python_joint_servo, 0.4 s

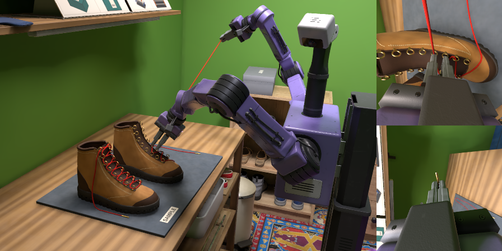R joints 140 66 100 105 -62 -130 155, 463 -381 484, 82 -32 -48, -57 -30 -77, 3. L joints 139 22 48 103 -64 -60 -3, 578 81 134, 54 -2 -84, -84 2 -54, 12. Torso joints 601. Base. Camera 58 1267 671, 30 -89 -34, -94 -33 4
right.servo_j([2.443, 1.148, 1.747, 1.827, -1.075, -2.274, 2.702])
right.gripper.move(0.003)
left.servo_j([2.429, 0.376, 0.841, 1.798, -1.110, -1.056, -0.048])
left.gripper.move(0.012)
torso.move(0.601)
base.move(0.000, 0.000, 0.000)

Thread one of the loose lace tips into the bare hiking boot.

right.servo_j([2.441, 1.148, 1.741, 1.838, -1.080, -2.271, 2.713])
right.gripper.move(0.000)
